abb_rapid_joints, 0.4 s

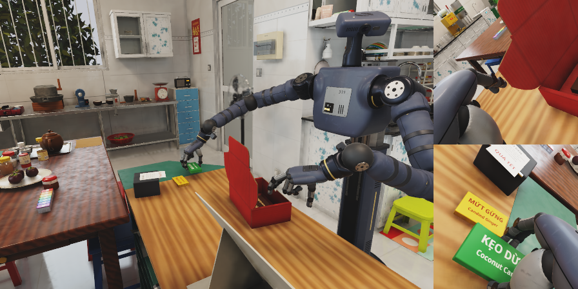R joints 50 63 -67 80 57 -41 31, 599 -443 796, 0 0 -100, 100 -8 0, 53, tips 15 14 125, 24 82 125, 6 82 125, -10 42 57, -22 42 51. L joints 20 37 -7 105 72 -68 -24, 545 219 911, 14 -30 -94, -70 65 -31, 96, tips 15 12 123, 24 -106 124, 6 -107 125, -10 -40 66, -21 -39 60. Torso joints 679. Base. Camera 1054 769 1299, -42 -86 -29, -89 45 -3
T_ROB_R: MoveAbsJ [50.3,63.2,-67.0,80.3,56.7,-40.5,30.5], vmax, fine, tool0;
T_ROB_R: g_MoveTo 53.3;
T_ROB_R: Set_thumb [15.1,13.8,124.6];
T_ROB_R: Set_index [23.7,82.2,125.2];
T_ROB_R: Set_middle [6.4,81.8,125.4];
T_ROB_R: Set_ring [-9.9,41.7,56.7];
T_ROB_R: Set_little [-21.7,41.6,51.5];
T_ROB_L: MoveAbsJ [19.7,37.3,-7.5,104.7,71.9,-68.5,-23.8], vmax, fine, tool0;
T_ROB_L: g_MoveTo 96.0;
T_ROB_L: Set_thumb [15.5,11.9,122.7];
T_ROB_L: Set_index [23.9,-105.8,124.3];
T_ROB_L: Set_middle [6.0,-106.5,125.4];
T_ROB_L: Set_ring [-9.6,-40.5,66.1];
T_ROB_L: Set_little [-21.4,-39.5,59.5];
Set_torso [678.6];
Set_base [0.0,0.0,0.0];

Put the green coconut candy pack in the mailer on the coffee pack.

T_ROB_R: MoveAbsJ [52.5,68.0,-67.5,101.2,46.7,-52.7,49.3], vmax, fine, tool0;
T_ROB_R: g_MoveTo 38.3;
T_ROB_R: Set_thumb [16.0,24.7,123.5];
T_ROB_R: Set_index [22.7,76.3,125.7];
T_ROB_R: Set_middle [6.3,75.8,124.4];
T_ROB_R: Set_ring [-10.0,42.6,55.8];
T_ROB_R: Set_little [-21.1,40.7,52.0];
T_ROB_L: Set_index [23.5,-106.6,123.9];
T_ROB_L: Set_middle [6.8,-107.2,125.3];
T_ROB_L: Set_ring [-9.6,-40.6,65.5];
T_ROB_L: Set_little [-21.0,-39.6,58.9];
